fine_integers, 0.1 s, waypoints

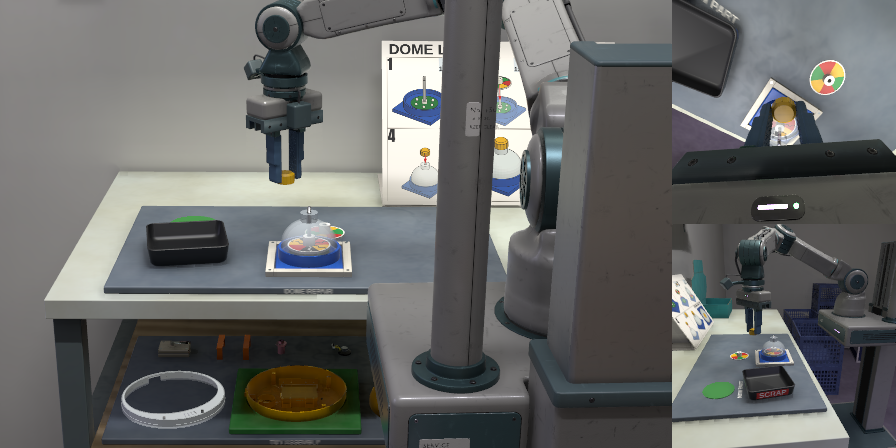R 542 315 131, -1 0 -100, 60 -80 0, 27. Base. Camera -1091 332 627, 94 -5 -33, -5 -100 1
54169,31546,13114,29783,9982,-105,2714,0,0,0

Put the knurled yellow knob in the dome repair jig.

56761,32885,9129,30521,7464,55,0,15,2,-12
